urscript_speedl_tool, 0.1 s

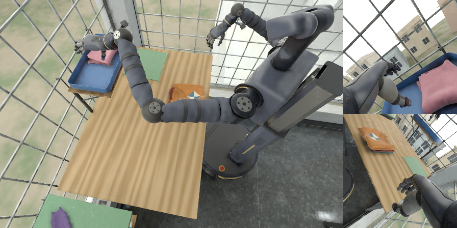R 268 806 913, 0 100 0, -92 0 -38, 38, tips 15 20 124, 21 73 126, 4 73 125, -13 74 121, -27 75 109. L -379 580 622, -49 87 9, 85 50 -15, 86, tips 15 4 124, 21 -97 126, 4 -97 125, -13 -97 121, -27 -96 107. Base. Camera 934, -2 89 46, 100 2 0

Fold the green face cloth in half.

speedl(in_tool([0.000, 0.000, 0.000, 0.00, 0.00, 0.00]), a=5) # right
rq_move(156) # right
set_thumb([0.000, 0.000, 0.000]) # right
set_index([0.000, 0.000, 0.000]) # right
set_middle([0.000, 0.000, 0.000]) # right
set_ring([0.000, 0.000, 0.000]) # right
set_little([0.000, 0.000, 0.000]) # right
speedl(in_tool([0.013, 0.055, -0.086, -0.09, 0.03, -0.01]), a=5) # left
rq_move(26) # left
set_thumb([0.000, 0.000, 0.000]) # left
set_index([0.000, 0.000, 0.000]) # left
set_middle([0.000, 0.000, 0.000]) # left
set_ring([0.000, 0.000, 0.000]) # left
set_little([0.000, 0.000, 0.000]) # left
set_base([0.000, 0.000, 0.00])
